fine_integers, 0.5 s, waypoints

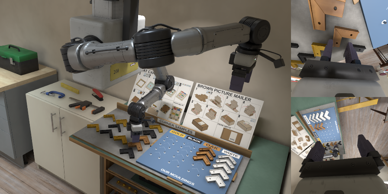R 583 -36 588, 0 0 -100, 0 -100 0, 94. L 82 125 69, 0 0 -100, 71 -71 0, 36. Base. Camera 732 -906 902, -46 78 -43, 84 53 7
58337,-3560,58831,31413,-5,-4,9400,8208,12523,6941,-29007,-12018,-40,3625,0,0,0

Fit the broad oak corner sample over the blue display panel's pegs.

58356,-3545,58853,31415,-4,5,9400,6872,12165,5723,-29012,-11998,-2,3625,3,-1,0
